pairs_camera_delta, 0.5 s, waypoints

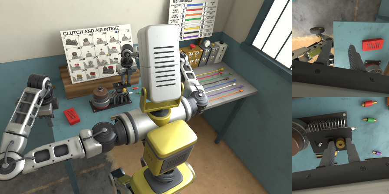R -122 -95 1233, -11 72 69, 85 -30 44, 26. L -410 99 885, -10 72 69, -24 -69 68, 38. Base. Camera 1696, 10 -72 -68

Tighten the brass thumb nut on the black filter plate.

R: position x=+0 y=+0 z=+0 rotation rx=-0.7 ry=+4.7 rz=+4.4 grip=-26 | base forward=+0 left=+0 turn_left=+0.0
